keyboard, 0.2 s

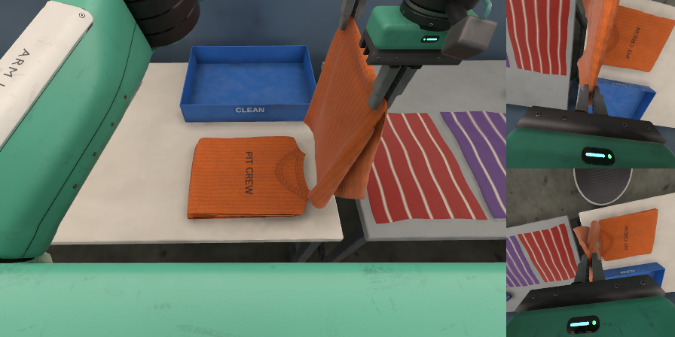R 194 256 287, 0 100 -1, -100 0 0, 7. L 191 255 511, 1 100 0, -100 1 -1, 8. Base. Head 0 57. Camera 668, 0 84 54, 100 0 0

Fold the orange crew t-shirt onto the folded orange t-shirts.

R> d6 f11 L> d6 f10 x1
